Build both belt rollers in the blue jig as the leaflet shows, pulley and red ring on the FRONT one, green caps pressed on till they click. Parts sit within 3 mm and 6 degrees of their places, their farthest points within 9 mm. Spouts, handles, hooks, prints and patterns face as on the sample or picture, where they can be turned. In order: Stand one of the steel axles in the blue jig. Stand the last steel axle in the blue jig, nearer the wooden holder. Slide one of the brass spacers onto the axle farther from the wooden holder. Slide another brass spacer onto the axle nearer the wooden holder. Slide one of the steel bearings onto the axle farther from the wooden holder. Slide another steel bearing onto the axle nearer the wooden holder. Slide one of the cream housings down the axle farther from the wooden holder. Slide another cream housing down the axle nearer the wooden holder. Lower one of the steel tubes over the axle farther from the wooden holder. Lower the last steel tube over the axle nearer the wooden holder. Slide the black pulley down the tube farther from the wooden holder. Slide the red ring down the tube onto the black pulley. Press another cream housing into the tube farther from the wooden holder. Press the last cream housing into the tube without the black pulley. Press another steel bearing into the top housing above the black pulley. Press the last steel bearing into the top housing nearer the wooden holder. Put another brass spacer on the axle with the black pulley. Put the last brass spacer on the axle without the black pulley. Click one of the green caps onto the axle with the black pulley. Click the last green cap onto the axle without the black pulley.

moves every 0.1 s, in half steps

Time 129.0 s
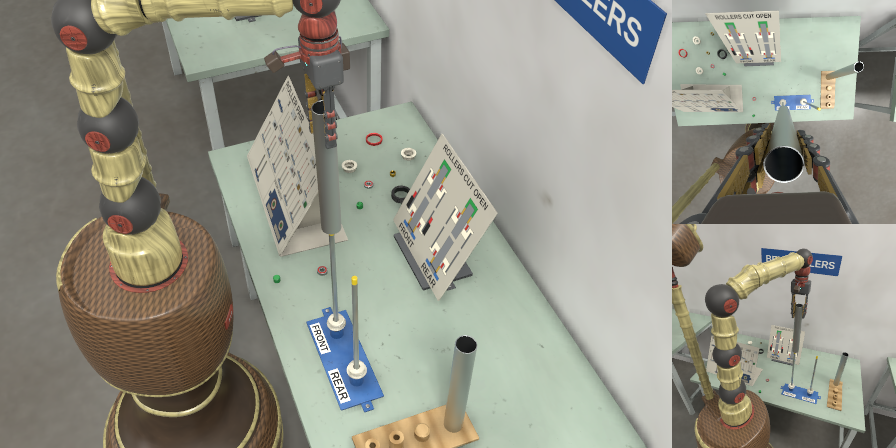C547 R489727518501600499533499406041e387676536

R500590500
R501596496
R498598499
R498598501
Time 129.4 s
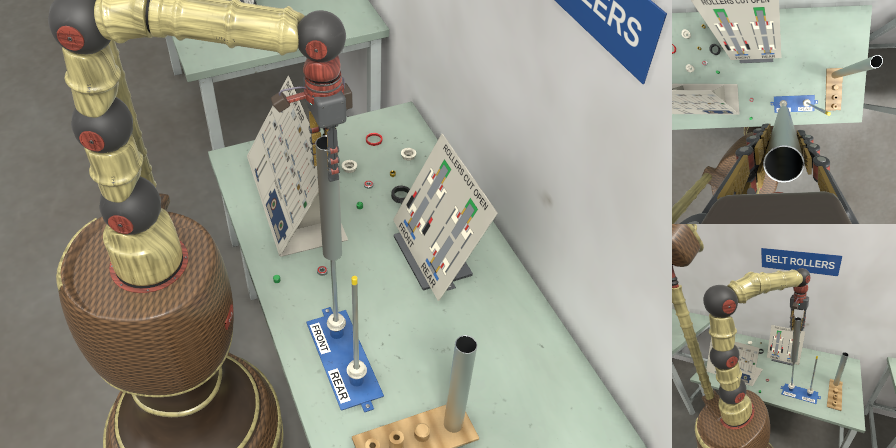C547 R489748518500600499533499406041e386676536

R498598499
R501598498
R501598498
R500600500
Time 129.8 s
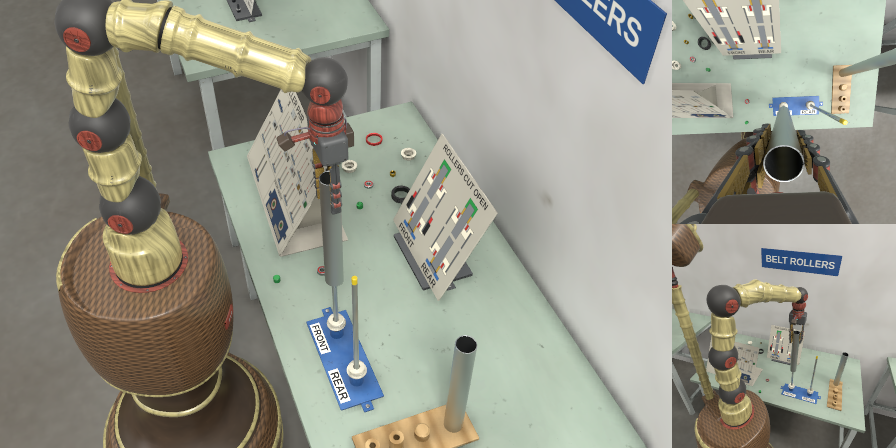C547 R490771518500600499533499406041e389677536

R498598499
R498596499
R498590499
R500578500
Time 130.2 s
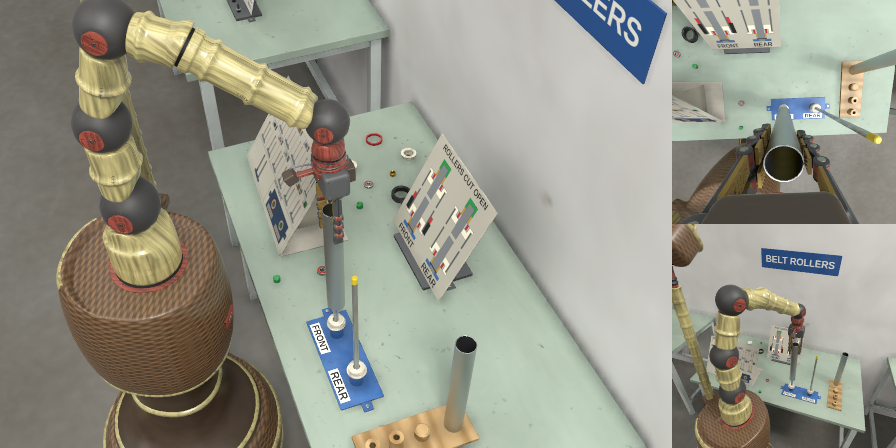C547 R490793519500600499533499406041e397679535

R501554498
R499530498
R496510499
hold
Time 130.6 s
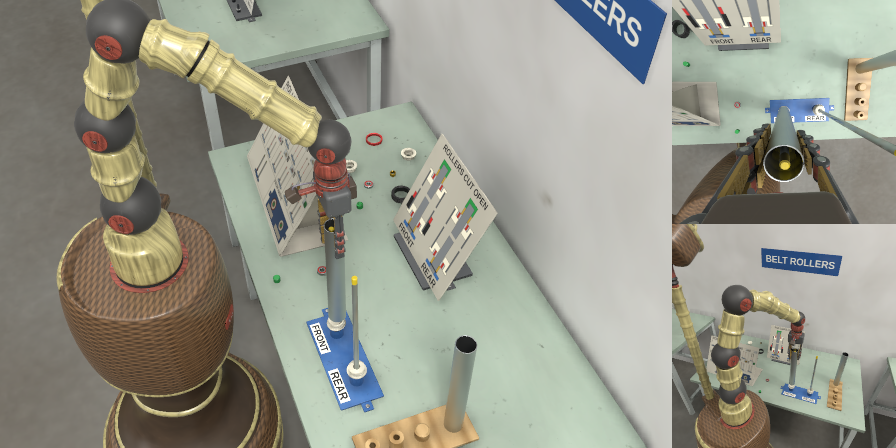C547 R490803519500600500533500406041e401680534

hold
hold
R499494498
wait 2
R499494498
hold
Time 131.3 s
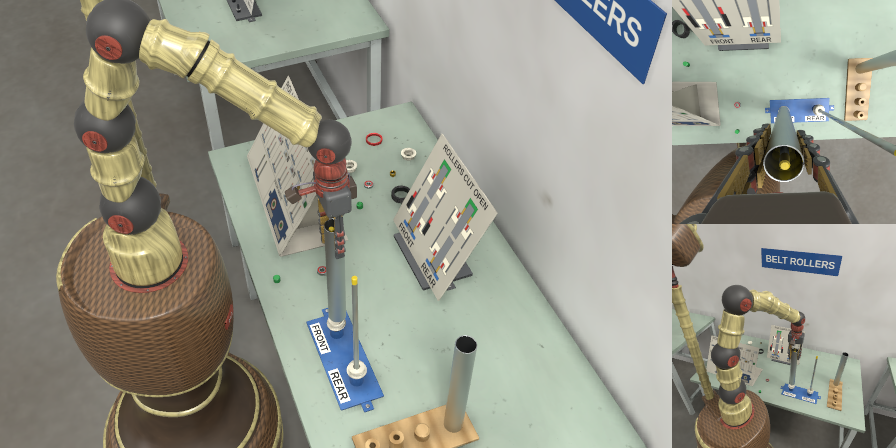C547 R491803519500600500533500406041e401680534

hold
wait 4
R494502498e509498497
R490510497e511498497
R490514497e512500495
